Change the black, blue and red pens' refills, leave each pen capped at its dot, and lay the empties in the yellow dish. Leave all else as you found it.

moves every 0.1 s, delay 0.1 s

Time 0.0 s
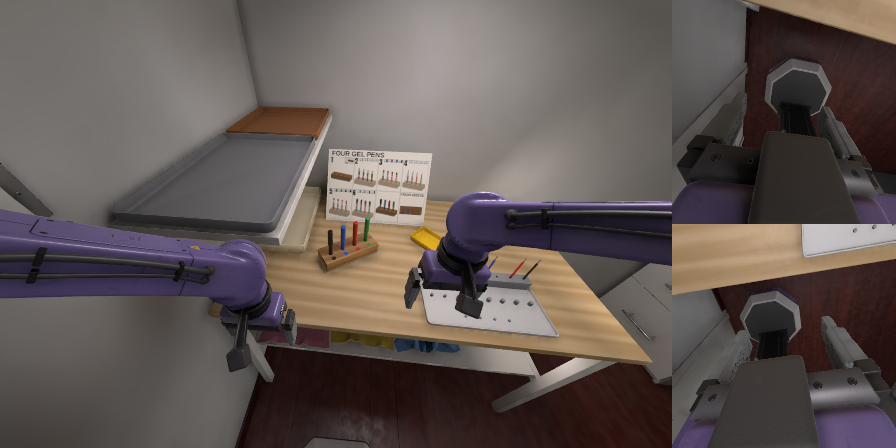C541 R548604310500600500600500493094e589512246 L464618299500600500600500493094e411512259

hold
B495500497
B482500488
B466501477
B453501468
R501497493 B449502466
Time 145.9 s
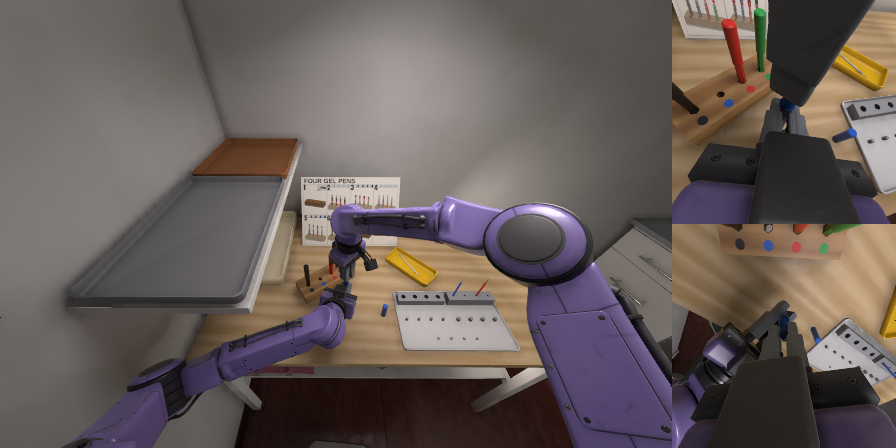C541 R507639352500600500553500585012e561551297 L508655355527550582595500469011e414631280

R500500499500427500500
R500500500500427500500
R500500499500427500500e513519505
R500500499499427500500
R500501500500427500500
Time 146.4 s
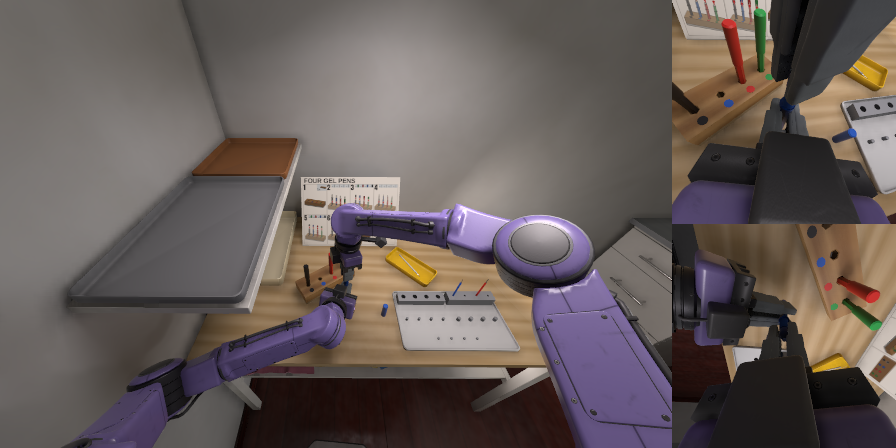C541 R507639352500600500453500588012e567559300 L508655355527550583595500469011e414631280

R500501500500427500500e511521503
R500501500500427500500
R500500499500427500500
R500500499500427500500e508520502
R500500499500427500500
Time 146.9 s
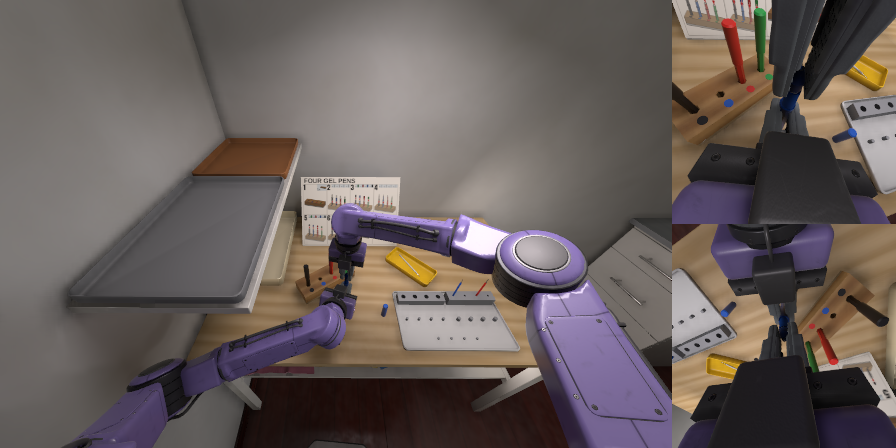C541 R507639352500600500400500504012e571566301 L508655355527550582595500469011e414631280

R500501499500428500500
R500501500499432500500e504520501
R500501500500439500500
R500501500500453500500
R500501500500469500514
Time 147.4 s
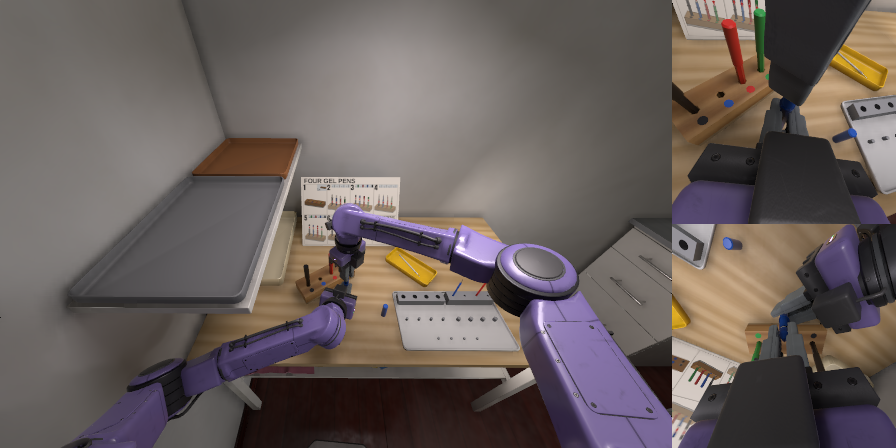C541 R507640352500600500440500420012e573574301 L508656355527550582595500469011e414631280

R501500499500484500508
R500500500500497500500
R500499500500521500500
R500500500500545500500e497489500
R500499500500563500500
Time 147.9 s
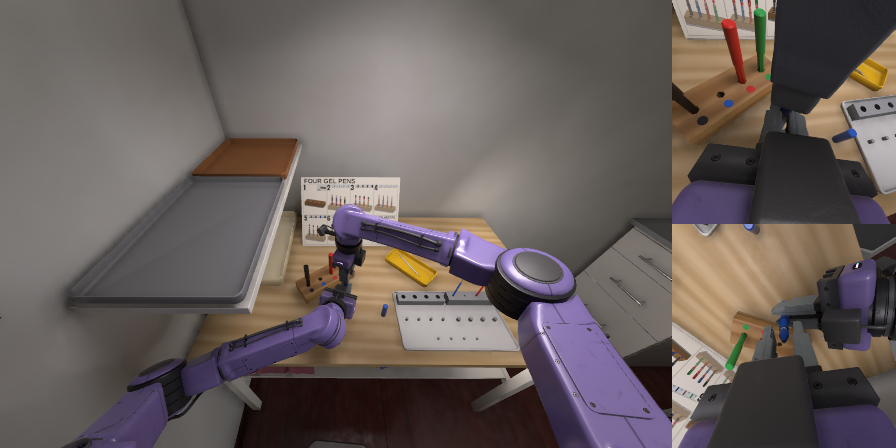C541 R507640352500600500446500416020e572573301 L508656355527550582595500469011e414631280

R500500499500571500500e497485499
R500499500500573500500
R500500500500573500500
R500500500500573500500e493481498
R500499500500573500500
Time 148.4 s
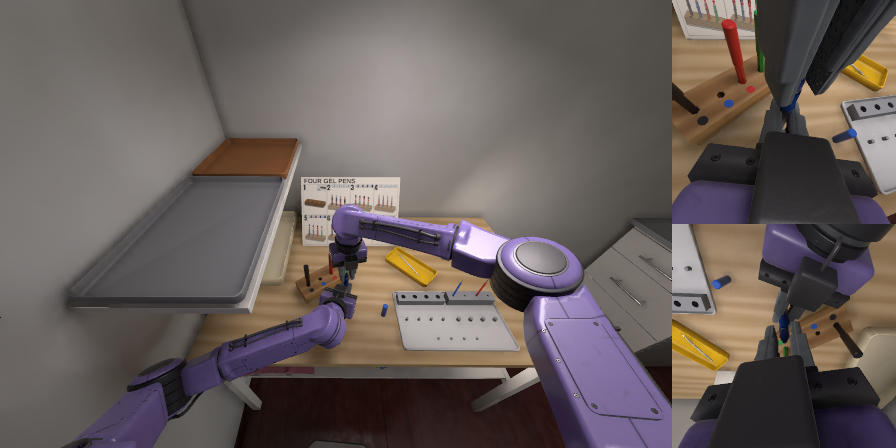C541 R507640352500600500400500499020e570565301 L508656355527550582595500469011e414631280

R500499500500573500500e492483498
R500499500500573500500
R500500500500573500500
R500500500500573500500e489482496
R500500500500573500500
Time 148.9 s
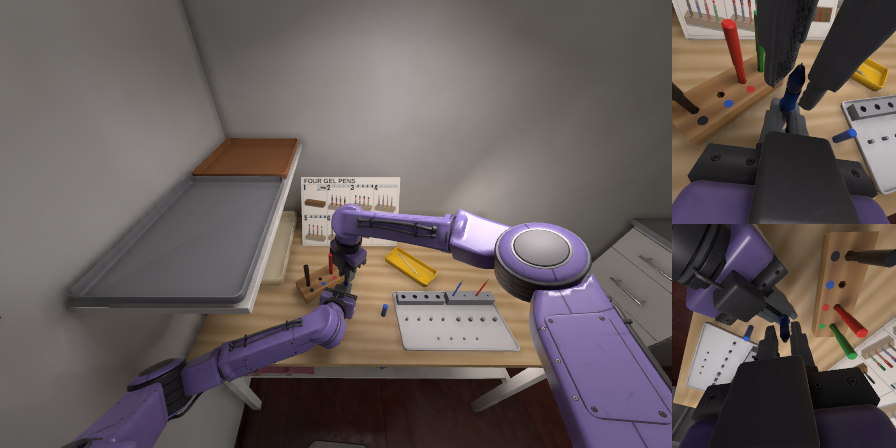C541 R507640352500600500449500586020e566558299 L508656355527550582595500469011e414631280

R500499500500573500500
R500499500499573500500e487483495
R500499500500573500500
R501500500500573500500
R500500500500573500500e483484493
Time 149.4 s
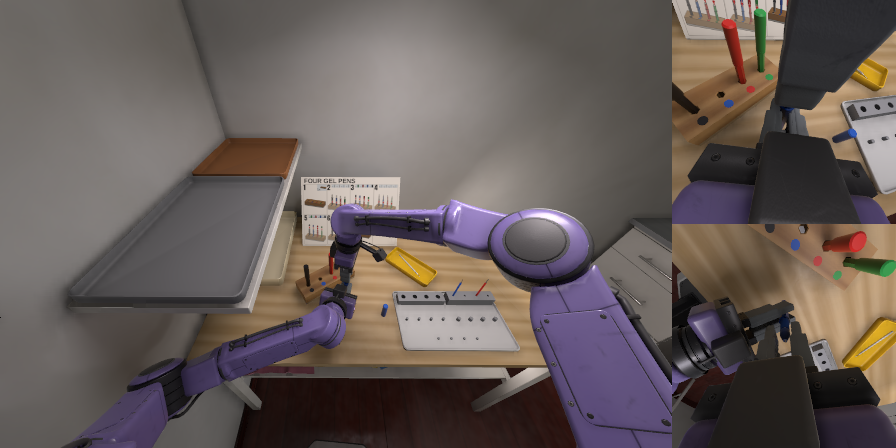C541 R507640352500600500549500587020e560550297 L508656355527550582595500469011e414631280

R500499500500573500500
R500499500500573500500
R500499500500573500500
R501500500500573500500e480487491
R500500500500573500500
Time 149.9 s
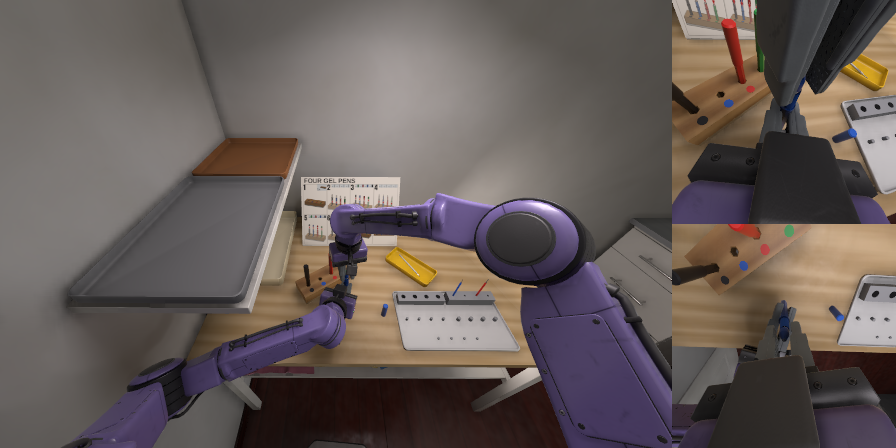C541 R507639352500600500600500502020e552544294 L508655355527550582595500469011e414631280

R500500500500569500500
R500500500500550500500
hold
R500499500500510500500
hold
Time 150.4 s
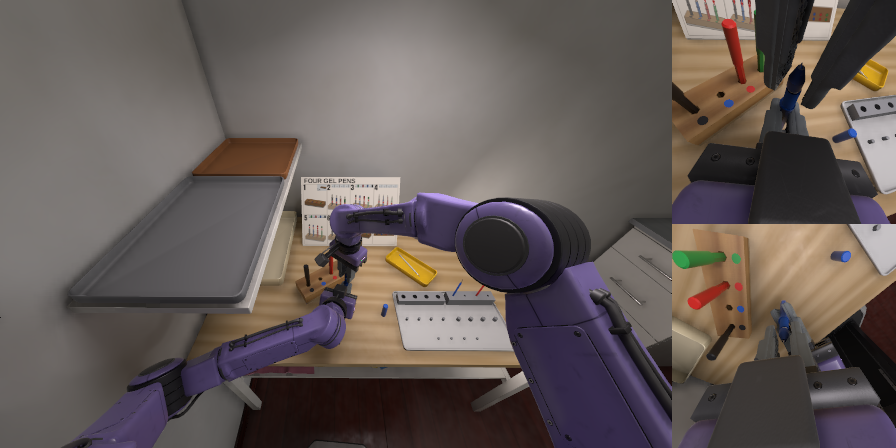C541 R507640352500600500575500434020e546541291 L508655355527550582595500469011e414631280

hold
hold
R500500500500500500480
hold
hold
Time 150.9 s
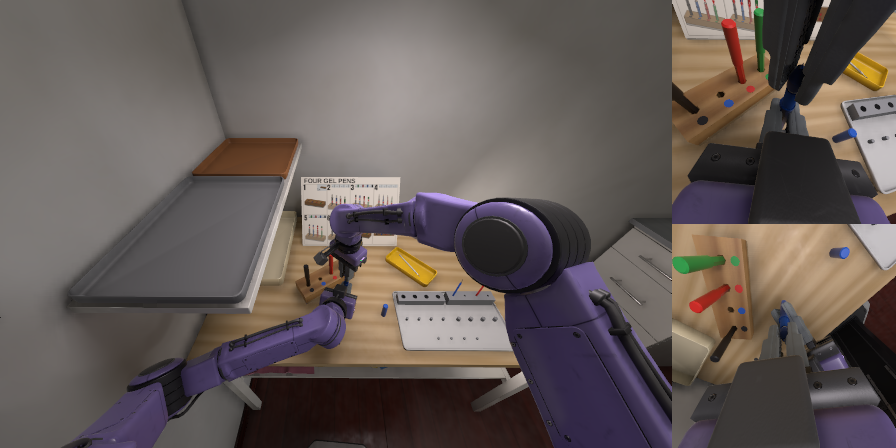C541 R507639352500600500574500433011e546541291 L508655355527550582595500469011e414631280

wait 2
R501498500
R500498500500487500500
R500498500500465500500e514503504
R500499500500445500500
R501499500500433500500
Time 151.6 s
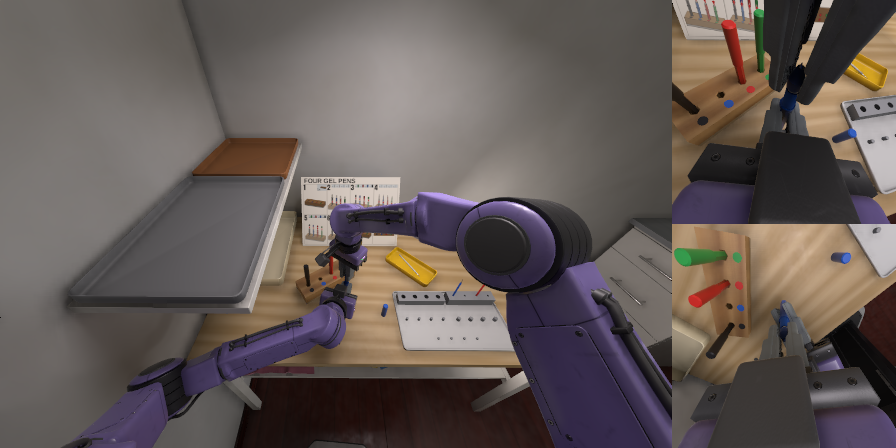C541 R507639352500600500587500450011e549542293 L508655355527550582595500469011e414631280

R501499500500429500500e524512509
R500499500500427500500
R500499500500427500500
R500499500500427500500
R500499500500427500500e521517508
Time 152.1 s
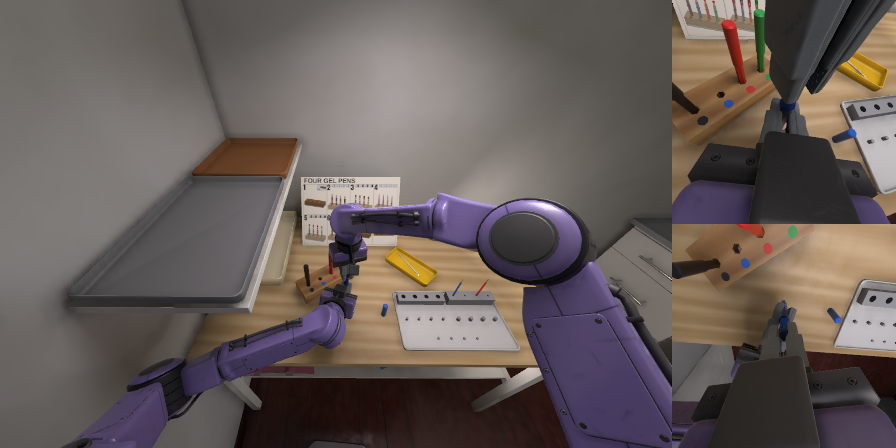C541 R507639352500600500588500547011e558547296 L508655355527550582595500469011e414631280

R500499500500427500500
R500499500500427500500
R500499500500427500500
R500499500500427500500e515520506
R500499499500427500500
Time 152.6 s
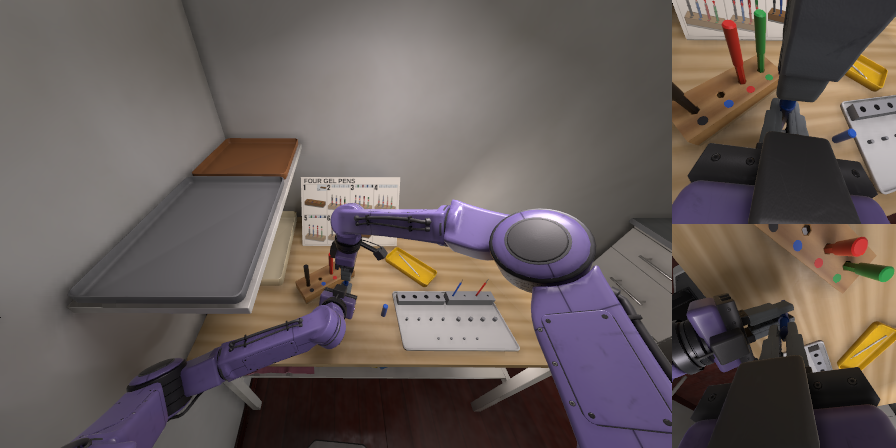C541 R507639352500600500503500600011e565555299 L508655355527550583595500469011e414631280

R500499499500427500500
R500500500500427500500e511520504
R500500500500427500500
R500500500500427500500
R500499500500427500500e509519502
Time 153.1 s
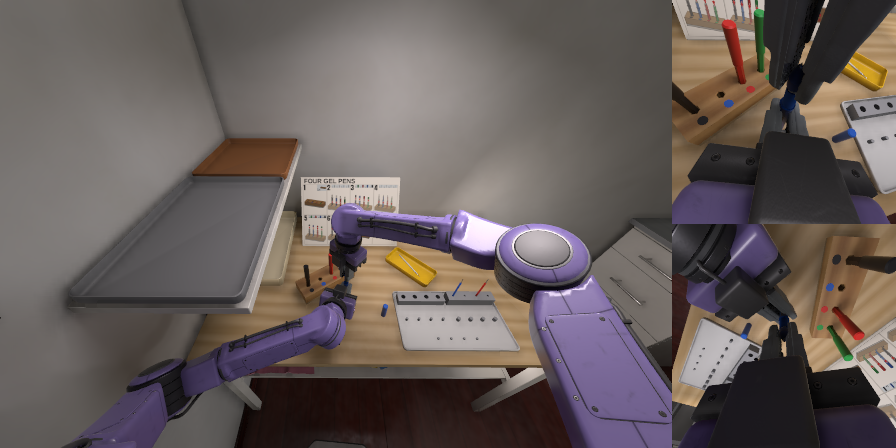C541 R507639352500600500415500553011e569563300 L508655355527550583595500469011e414631280

R500499499500427500500
R500499499500427500500e507521502
R500499500500427500500
R500500500500427500500
R500500500500427500500e504519501
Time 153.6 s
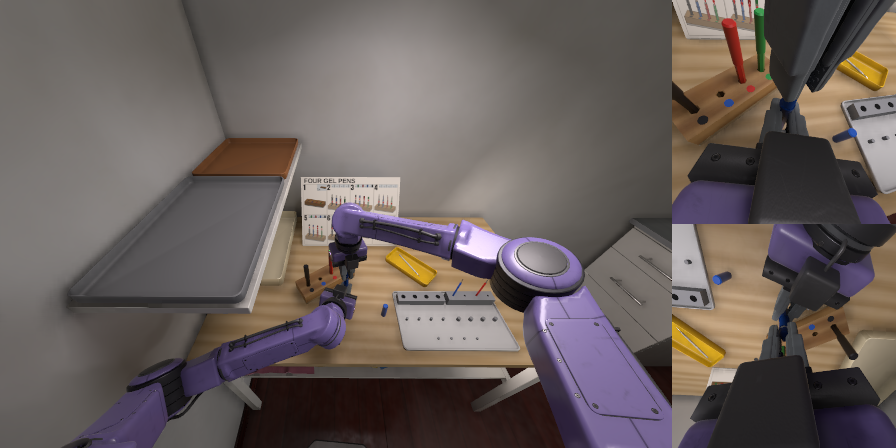C541 R507638352500600500411500454011e572570301 L507655355527550582595500469011e414631280

R500499500500440500500
R500497499500462500500
R500496500
R500496500500494500500
R500498500
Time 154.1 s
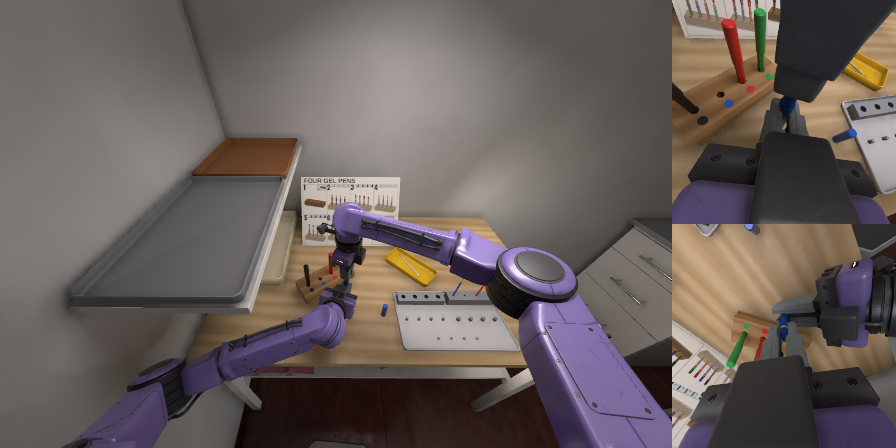C541 R507638352500600500457500410011e573574301 L508655355527550582595500469011e414631280

hold
hold
R500492499
R500484500500501500500
R503476501500502500500
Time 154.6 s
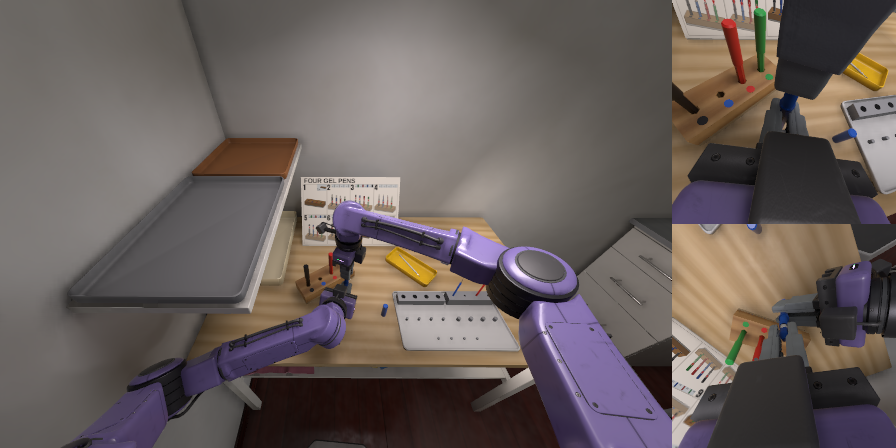C541 R507636352500600500457500409011e573572301 L508655355527550582595500469011e414631280

R507474503499506500500
R518480509499515500500e507489498
R530490515499526500500e512492497
R542499521500537500500e518496496
R549504525500544500500e519497495
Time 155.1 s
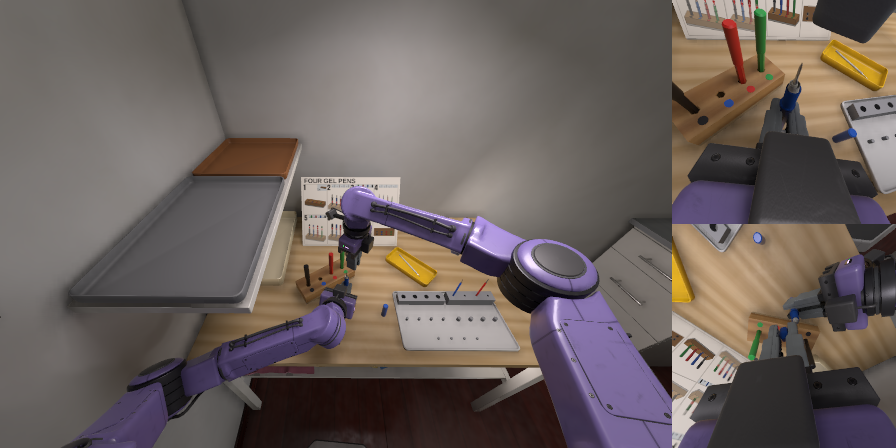C541 R515629356500600500436500423011e577568300 L508655355527550582595500469011e414631280

R549510525500547500500e517498495
R545516523500546499500e513503496
R538529519501536499500
R531543516501525499500
R521557511
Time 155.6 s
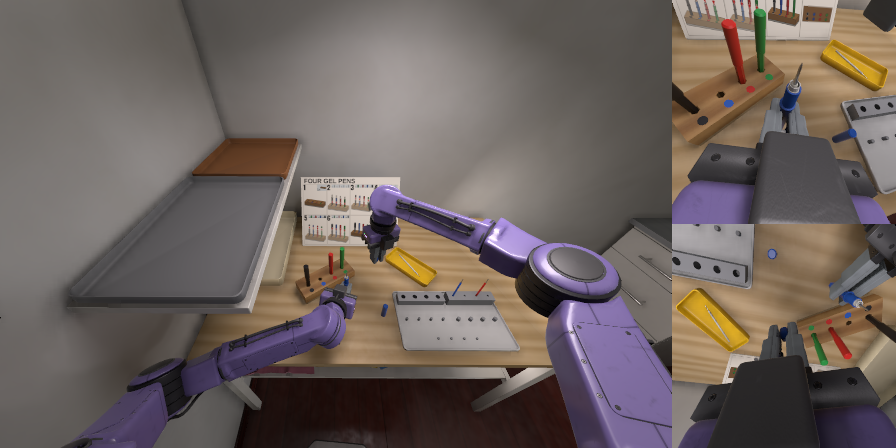C541 R532638365500600500405500470011e582571299 L508656355527550582595500469011e414631280

R512566506
R505571502e492536502
R501573500500500500500e488541501
R499569500
R499563500
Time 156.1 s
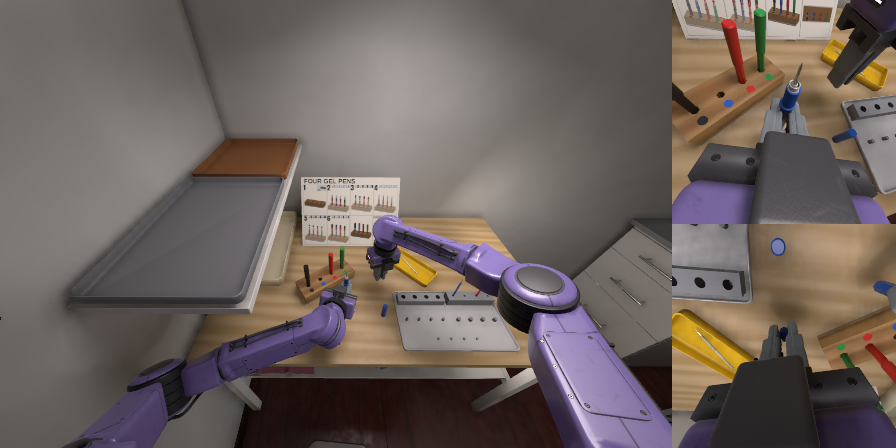C541 R536666367500600499403500475011e578585300 L508655355527550582595500469011e414631280

R499549500
R499535499
R499522499
R499515499
R499509500
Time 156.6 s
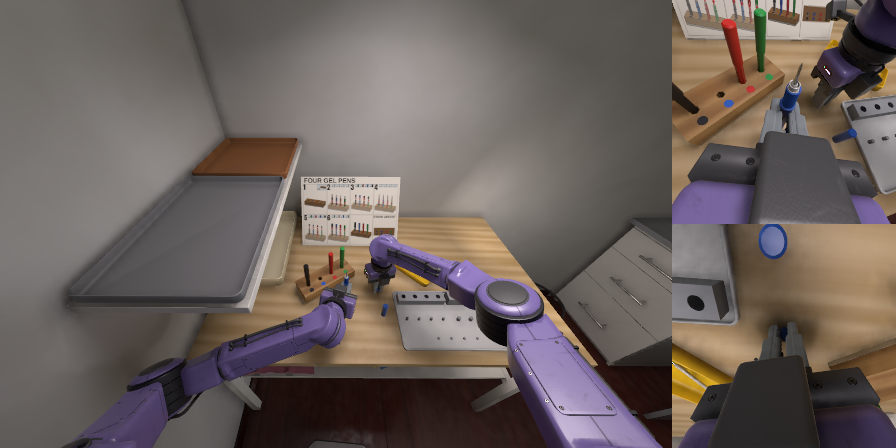C541 R536680367500600499403500475011e573593299 L508655355527550582595500469011e414631280

hold
hold
R500501500
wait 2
R500501500500500500514
R500501500500500500510
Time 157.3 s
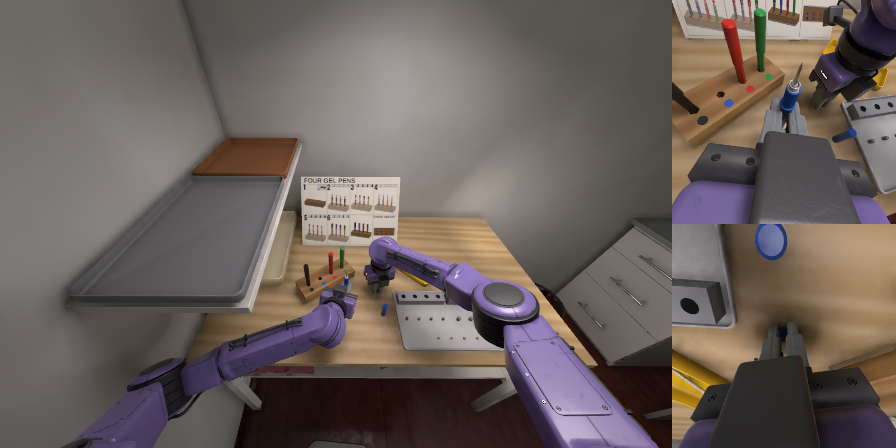C541 R536681367500600500403500475012e572593299 L508655355527550582595500469011e414631280

hold
hold
R500494499
R500486500
R500471500501500500495
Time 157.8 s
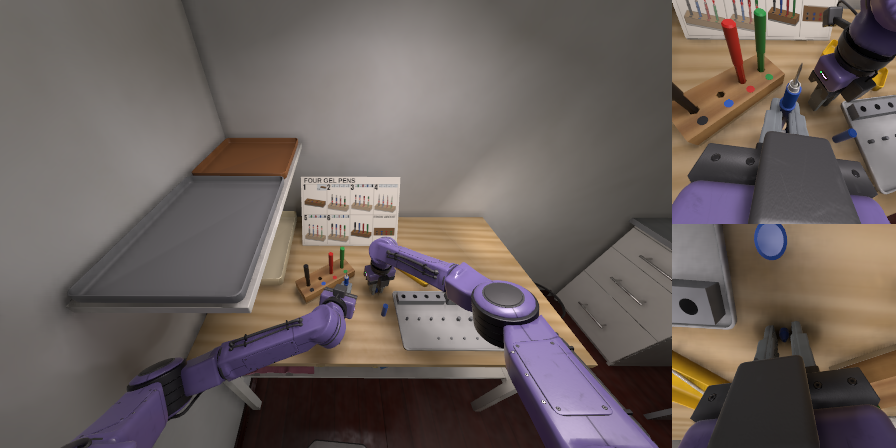C541 R536681367500600500403500475021e573592299 L508655355527550582595500469011e414631280

R500455500e519477500
R500439500
R500429499
R499424499
R497422497e511460498
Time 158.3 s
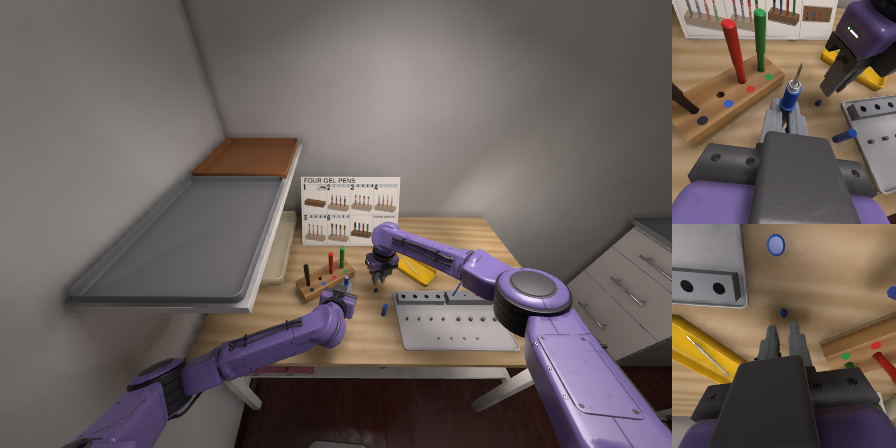C541 R535660367500600501403500475016e581580299 L508655355527550582595500469011e414631280

R494430494496506500500e503467499
R489446490492517499500
R486465486486529499500
R484480485482538500500
R483489485480544502500
